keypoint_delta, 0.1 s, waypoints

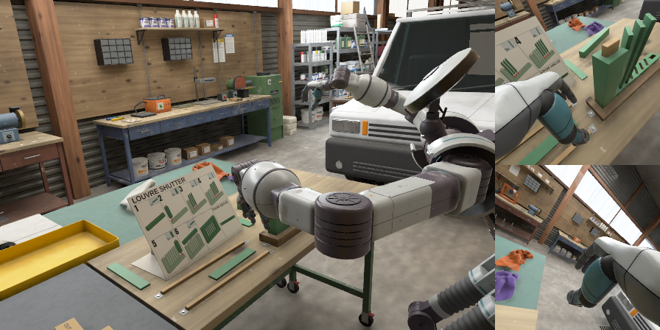R 316 286 1982, -25 87 42, -47 -49 73, 57, tips 22 19 153, 29 96 155, 6 97 155. L 9 587 1195, 32 95 1, 50 -16 -85, 48, tips 21 -11 153, 21 -105 155, 9 -54 93. Base. Camera 708, -2 30 95, 100 6 0

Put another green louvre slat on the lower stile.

R500496501500501500498501499t500500500i500500500m500499500 L495553469514494515516494505t500500500i500500500m500500499 B500500500
